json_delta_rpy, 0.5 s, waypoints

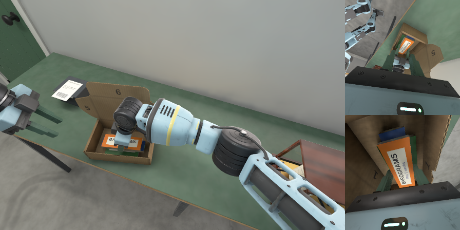R 517 108 907, 8 25 -96, -95 30 -1, 54. L 507 269 1080, -5 -45 -89, 100 -7 -1, 38. Base. Camera 191 21 1500, 57 -18 -80, -22 -97 6

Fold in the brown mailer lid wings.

{"right": {"position": {"x": -0.2, "y": -0.6, "z": -2.7}, "grip": 0.63}, "left": {"position": {"x": 0.0, "y": 0.1, "z": 0.0}}, "base": {"forward": 0.0, "left": 0.1, "turn_left": 0.0}}
